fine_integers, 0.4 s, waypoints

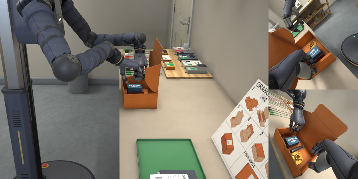R 454 -101 985, 17 10 -98, 85 49 20, 30, tips 15 25 124, 21 69 125, 4 69 126, -13 70 121, -27 72 109. L 497 116 912, 1 5 -100, 4 100 5, 3, tips 16 -37 124, 20 -55 125, 4 -55 124, -13 -53 121, -28 -53 109. Base. Camera 385 -1423 1505, 6 92 -40, 100 -5 3
45405,-10092,98479,15094,26303,2667,2979,1499,2458,12443,2138,6935,12543,392,6939,12563,-1290,6999,12114,-2741,7164,10941,49687,11629,91177,656,31308,753,285,1606,-3709,12370,2012,-5532,12490,369,-5455,12430,-1280,-5335,12129,-2796,-5283,10949,0,0,0

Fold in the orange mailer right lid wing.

44511,-10986,97936,11179,28622,1649,2996,1505,2441,12445,2137,6900,12546,393,6936,12567,-1291,6983,12109,-2735,7225,10942,49621,11791,90058,598,31411,850,0,2144,-7811,9919,1957,-3215,11317,518,-4326,11852,-1188,-4777,11891,-2796,-5351,10946,5,0,3
